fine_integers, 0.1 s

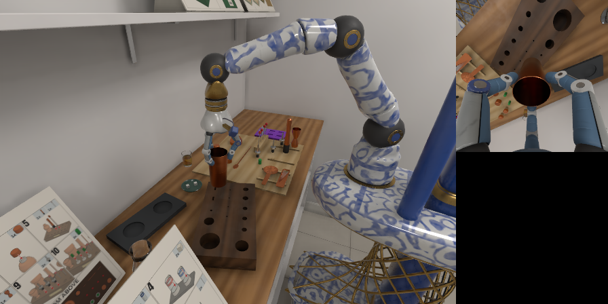R 447 354 247, 1 0 -100, 81 58 1, 53, tips 0 -35 146, 30 17 147, -30 17 146. Base. Camera 58 852 616, 50 -71 -49, -82 -57 -1
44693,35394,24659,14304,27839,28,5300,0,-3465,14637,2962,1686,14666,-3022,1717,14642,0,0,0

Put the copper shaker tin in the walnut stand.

42097,40270,24129,16130,26903,93,3853,0,-2459,14309,1515,831,14190,-1570,868,14174,12,-10,0
